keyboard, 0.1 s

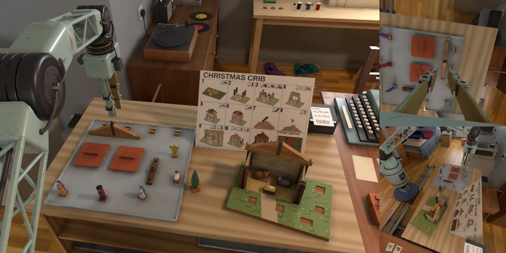R -300 720 915, 1 100 -1, 16 1 99, 36. Base. Camera 888, -1 67 74, 100 2 0

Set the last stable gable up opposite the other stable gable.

> a7 f6 w3
